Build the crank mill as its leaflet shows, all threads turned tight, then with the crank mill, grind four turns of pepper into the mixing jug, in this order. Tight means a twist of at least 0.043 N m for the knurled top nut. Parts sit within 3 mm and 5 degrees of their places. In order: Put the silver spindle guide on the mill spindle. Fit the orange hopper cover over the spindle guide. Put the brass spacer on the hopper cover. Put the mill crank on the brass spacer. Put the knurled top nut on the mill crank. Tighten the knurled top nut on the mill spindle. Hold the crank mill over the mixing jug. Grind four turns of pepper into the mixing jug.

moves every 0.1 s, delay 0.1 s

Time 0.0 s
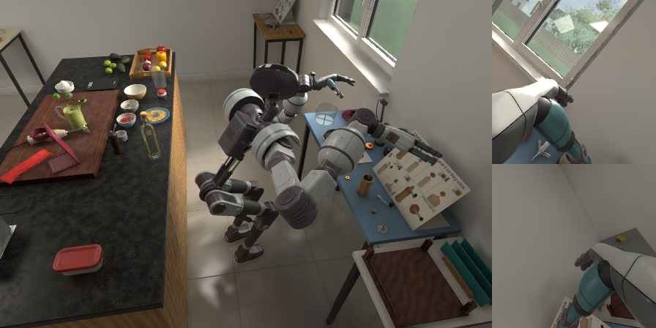C544 R670686466590541515521489403119t521486652i530630654m506630655e543706405 L644718630580522444440519422119t521513652i530370654m506370654e560818679

hold
R500499500 L500498500
R499495499e495490501 L500495500e503499491
R499490499e491481502 L499490500e504497485
R499485499e491475502 L499485499e503492484
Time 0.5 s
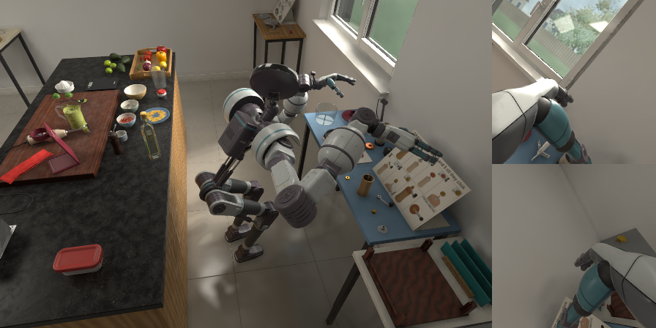C544 R670685465590540515521490403119t521486652i530630654m506630655e542704405 L644716630580521444440518422119t521513652i530370654m506370654e561818678

R499482500e493474502 L499481500e503488485
R499478500e494472501 L500478500e504484485
R499475500e496471501 L500475500500500500500e505480486
R500471500e496470502 L500471500e507476488
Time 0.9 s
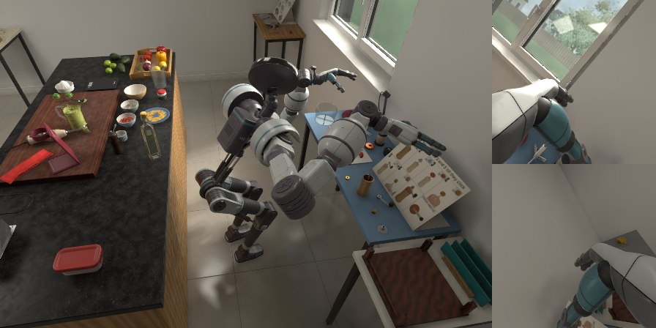C544 R669676465590541515521490403119t521486652i530630654m506630655e539693406 L644708630580521444440519422119t521513652i530370654m506370654e563812671

R500474500500500499500e497473501 L500473500e505478490
R500478500e498476500 L500478500e501480492
R500479500e498477499 L500479499e500482492
R500478500e499477500 L500478499e500481492
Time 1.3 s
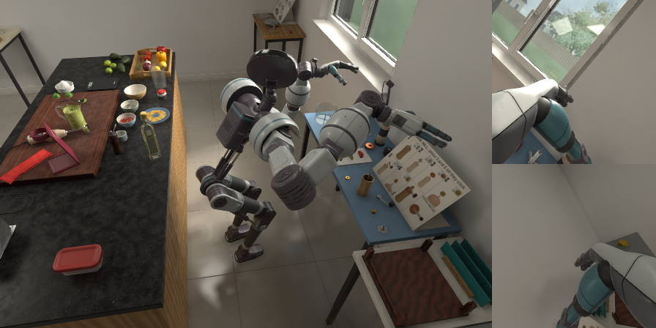C544 R669666465590540515521489403119t521486652i530630654m506630655e538682406 L644697630580521443440519422119t521513652i530370654m506370654e565803667

R499477500e499477500 L500477500e500480493
R499477500e499476500 L500477500e500479493
R500476500e499476500 L500476500e500479493
R500476499e499476500 L499475500500500499500e500478493
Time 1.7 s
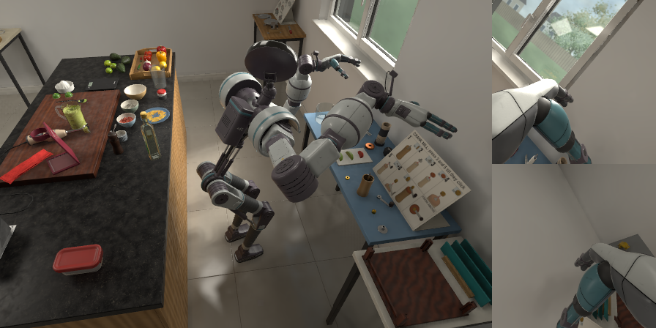C544 R669656465591540515521489403119t521486652i530630654m506630655e538671406 L644687630580521443440519422119t521513652i530370654m506370654e565794664

R499478499e499477499 L499477500e499479494
R499479500e499478499 L499479500e498480494
R499478500e500478499 L500478500e499479493
R500478500e500478498 L500478500e498479493
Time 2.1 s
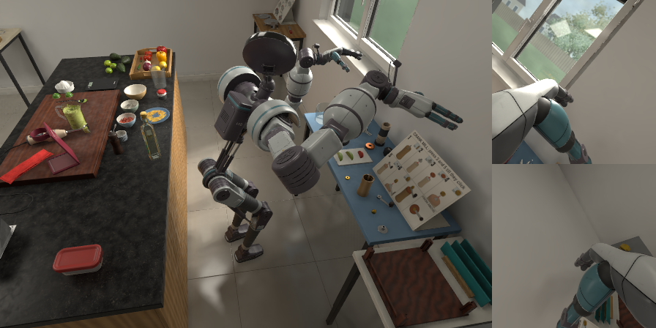C544 R669646465591540515521489403119t521486652i530630654m506630655e538661406 L643677630580521443440519422119t521513652i530370654m506370654e565785661

R499478500501500499500e500477498 L500477499e498478494
R499479500e500478498 L499478499e496479494
R499478500e500477498 L499478499e495479493
R500478499e501477497 L499479500501500500500e494479492
